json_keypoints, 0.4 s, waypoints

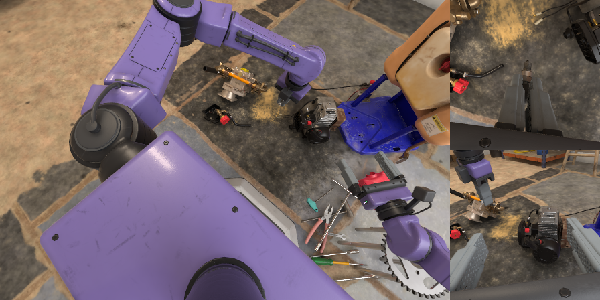R 478 -114 305, 60 77 -20, 80 -59 11, 94. L 552 187 226, 11 14 -98, 4 -99 -14, 9. Camera 92 40 809, 28 26 -92, 69 -73 0
{"right": {"points": [405.9, -206.6, 329.4, 432.2, -80.0, 298.8, 523.3, -147.3, 311.1]}, "left": {"points": [538.8, 170.0, 344.0, 553.0, 172.2, 224.0, 551.9, 201.2, 227.9]}}

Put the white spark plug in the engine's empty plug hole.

{"left": {"points": [605.0, 130.6, 324.4, 621.6, 104.3, 208.0, 633.8, 120.2, 207.9]}}
